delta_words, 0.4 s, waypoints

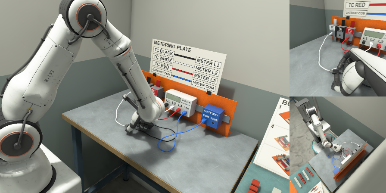R -22 589 892, -46 86 22, 43 1 90, 10, tips 25 44 155, 25 89 156, 9 61 106, -14 57 94, -31 55 85. Base. Camera 596, 3 42 91, 100 -8 0

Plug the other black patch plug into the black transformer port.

R down 8 away 1 tipaway 0t500500499i500500500m500500500r500500500l500500500 B500500500
